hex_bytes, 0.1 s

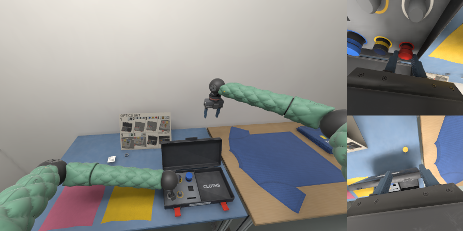R 251 482 719, 0 100 0, 100 0 10, 69. L -28 775 455, -2 84 55, -100 0 -3, 33. Base. Camera 836, 0 56 83, 100 0 0

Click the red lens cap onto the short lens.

8008008008008008005F680880580D800800800D0F800800800
